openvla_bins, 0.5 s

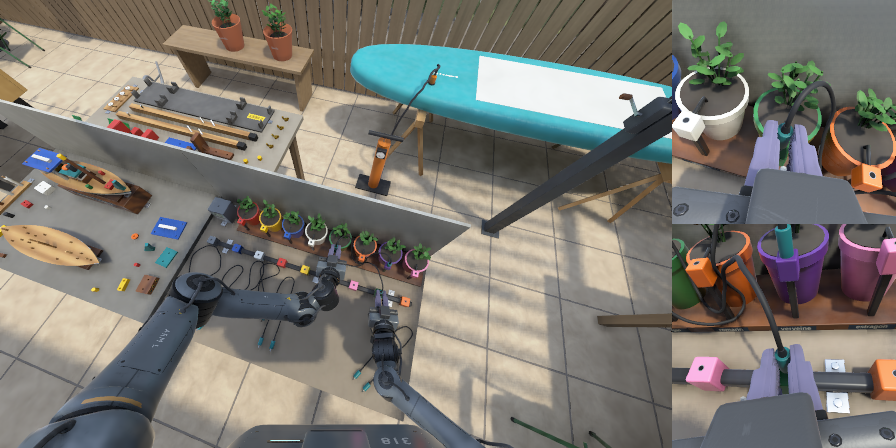R 169 267 844, 9 -58 81, 99 10 -4, 13. L -1 95 840, 15 -58 80, 99 15 -7, 13. Base. Head 0 66. Camera 953, 0 -41 -91

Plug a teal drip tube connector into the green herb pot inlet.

128 133 136 127 128 128 0 128 133 137 127 128 128 0 128 128 128 128 128
